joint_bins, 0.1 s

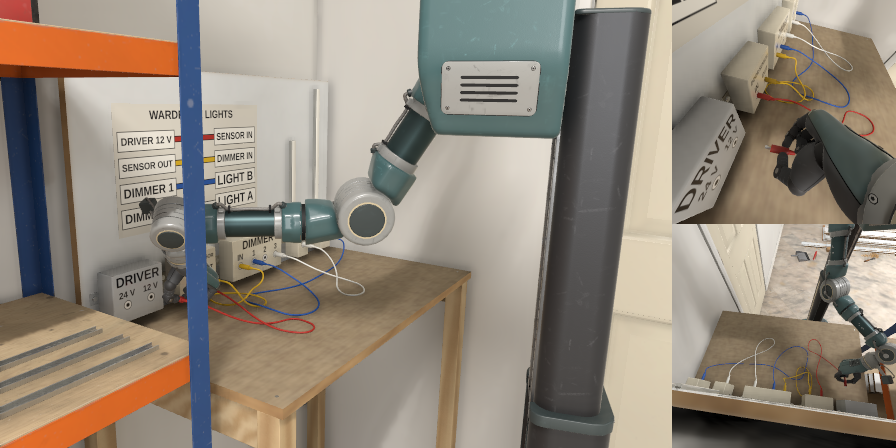R joints 27 0 -24 64 -25 -94 143, 594 -147 51, 45 -2 -89, -37 -92 -17, 1, tips 18 34 107, 19 56 107, 7 45 64, -10 42 57, -22 42 51. Torso joints 916. Base. Camera 12 766 442, 28 -94 -21, -96 -29 2

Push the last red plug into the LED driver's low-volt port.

131 127 129 120 127 131 131 0 128 128 128 128 128 128 128 128 127 128 128 127 128 128 128 128 128 128 128
